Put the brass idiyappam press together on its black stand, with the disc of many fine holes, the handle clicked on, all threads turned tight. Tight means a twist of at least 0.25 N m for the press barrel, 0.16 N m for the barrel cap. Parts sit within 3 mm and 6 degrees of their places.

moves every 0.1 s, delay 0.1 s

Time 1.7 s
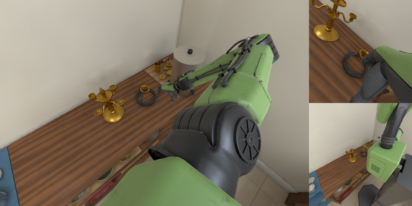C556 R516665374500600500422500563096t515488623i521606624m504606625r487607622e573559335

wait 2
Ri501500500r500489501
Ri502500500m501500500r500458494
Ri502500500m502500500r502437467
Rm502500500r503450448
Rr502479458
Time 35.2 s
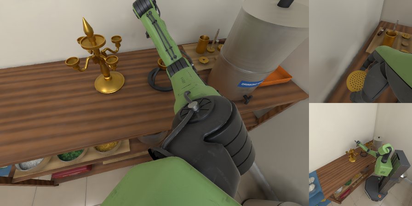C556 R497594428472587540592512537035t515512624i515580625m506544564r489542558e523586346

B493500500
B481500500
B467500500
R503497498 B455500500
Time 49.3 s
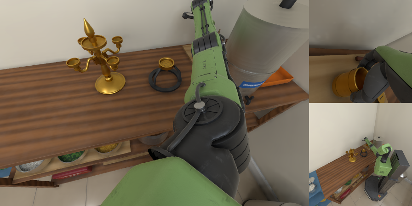C556 R572604436522596483559500581052t514512624i524580625m506578625r490540562e543565350

Rr500501497
Rr500501497
hold
R500499500r500501497
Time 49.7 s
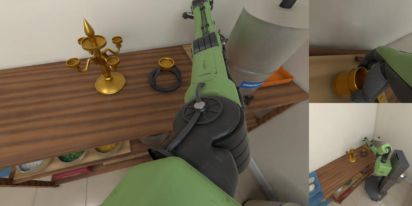C556 R572604436522596484559500581052t515512624i524580625m507578625r490541559e543565350

R500496500e500495500
R500491500e500490500
R499485500e500486500
R499480499e500483500
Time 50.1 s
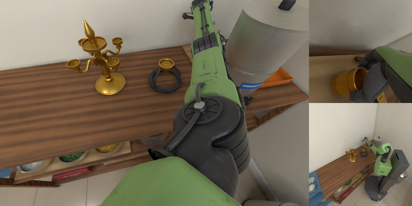C556 R572605436522596483559500580052t516512624i524579625m507577625r490542556e543564350

R500476499e501479500
R500473499e501478500
R500470500e501477500
R499472499e501477500
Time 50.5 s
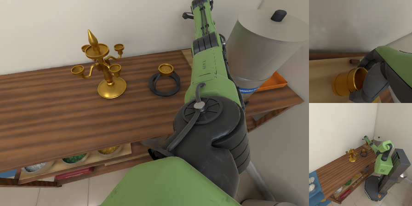C556 R572604436522596483559500580052t516512624i524579625m507577625r490542556e543563350

R499474499t500530494r500501500e500477500
R499475499e500478500
R500476500e500478500
R500476500e500478500
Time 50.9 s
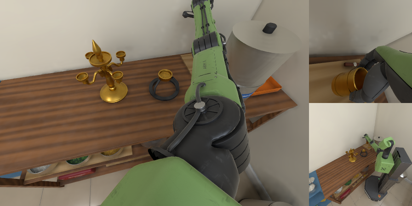C556 R572603436522596483559500581052t516512624i524579625m507577625r490543556e543563350

R500476499e500478500
R499477499e500479500
R499477499e500479500
R500477500e500479500
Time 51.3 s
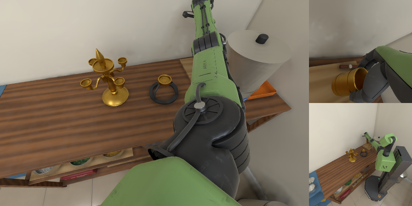C556 R572603436522596484559500580052t515512624i524579625m507577625r490543556e543563350

R500476499e500478500
R500475499e500478500
R499476499e500478500
R499475499e500478500
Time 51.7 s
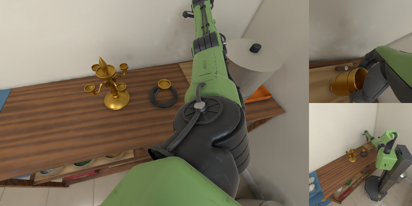C556 R572603436522596484559500581052t515512624i524579625m507577625r490543556e543563350

R499477499e500478500
R500476500e500478500
R500476499e500478500
R500476499e500478500
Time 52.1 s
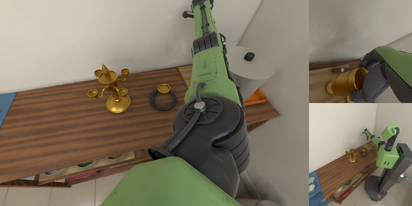C556 R572603436522596484559500581052t515512624i524579625m507577625r490543556e543563350

R499475499e500478500
R499475499e500478500
R499476499e500478500
R500476499e500478500
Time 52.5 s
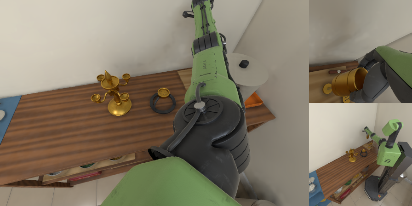C556 R572603436522596483559500581052t515512624i524579625m507577625r490543556e543563350

R500477499e500478500
R500476499e500478500
R499475499e500478500
R499476499e500478500
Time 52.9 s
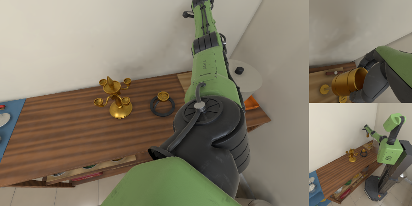C556 R572603436522596483559500580052t515512624i524579625m507577625r490543556e543563350

R499476499e500478500
R499477499e500478500
R499480499e500479500
R500484499t500530494i499484498m499485496e499482500
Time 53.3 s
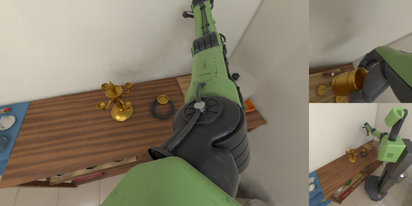C556 R572604436522596483559500580052t515512624i524579625m507577625r490543556e543565350

R500488499e500487500
R499491499e500493500
R499495499
hold
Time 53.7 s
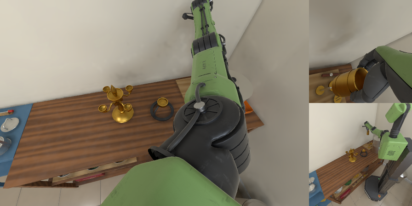C556 R572605436522596483559500580051t514512624i524579626m506578625r490543556e542565350

hold
hold
R489494500500499500500
R475492501500497500500
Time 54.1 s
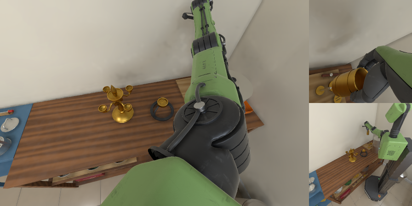C556 R572605436522596483559500580051t514512624i524579626m506578625r490543556e542565350

R459489500500496500500
R448487498500495500500
R442486494500493500500
R441486490499493500500
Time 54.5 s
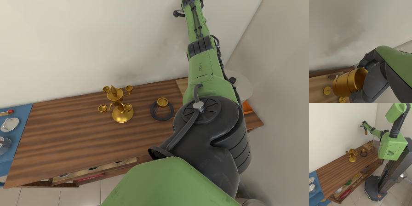C556 R554601436523596485554500584051t514512624i525579626m506578625r490543556e537571350

R442487485499493501500
R442488480499493501500
R445489476499494501500t503530494
R449490475499494502500
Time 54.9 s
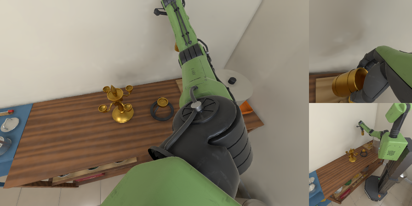C556 R532597431524596487545501589051t514512624i525579626m506578625r490543556e532576349

R461492478499495502500
R473494482499497501500
R487496490
hold
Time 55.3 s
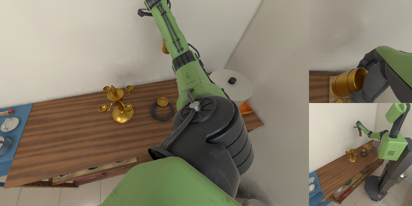C556 R514594421523596488539502592051t515512624i525579626m506577625r490543556e527581348

hold
hold
B500500505
B500500514
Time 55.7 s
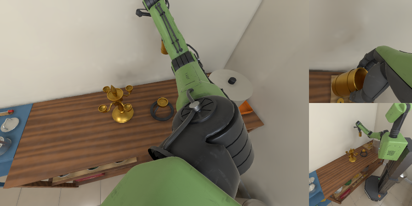C556 R514594421523597487539503592051t515512624i525579626m506577625r490543556e527581348

B500500526
R498498499500499500500 B500500536
R497498499 B500500545
B500500554
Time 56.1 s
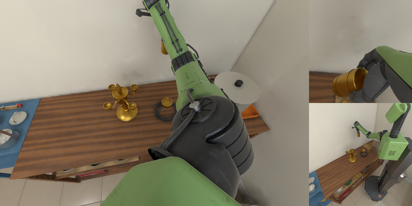C556 R514594421523597487538503592051t515512624i525579626m506577625r490543556e527581348

R499498498 B500500561
R499498498 B500500568
B500500573
R499498498 B500500577
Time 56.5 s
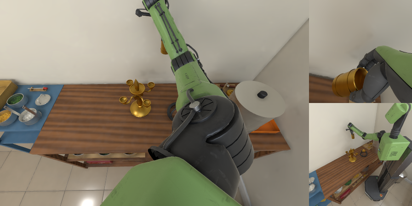C556 R514594421523597487538503592051t515512624i525579626m506577625r490543556e523581348

B500500580
R499497498 B500500582
B500500582
B500500581
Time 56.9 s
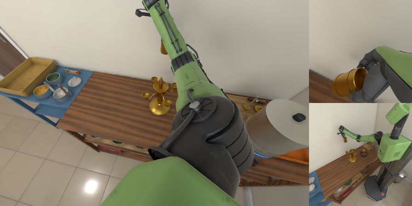C556 R514594421523597487538503592051t515512624i525579626m506577625r490543556e527581348

B500500579
B500500575
Rt500530494i498483497 B500500570
B500500563
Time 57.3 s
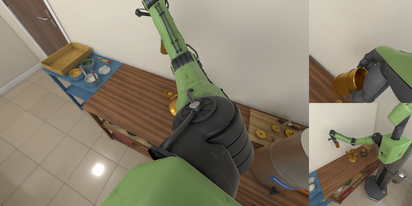C556 R513594421523597487538503592051t515512624i525579626m506577625r490543556e524581348

R501498499 B500500555
B500500547
R502498499 B500500538
B500500528
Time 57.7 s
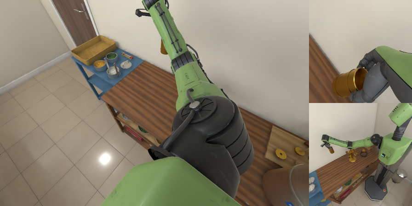C556 R514594421523597487538503592051t515512624i525579626m506577625r490543556e527581348

B500500518
B499500508
R502498499 B492500502
B479500499
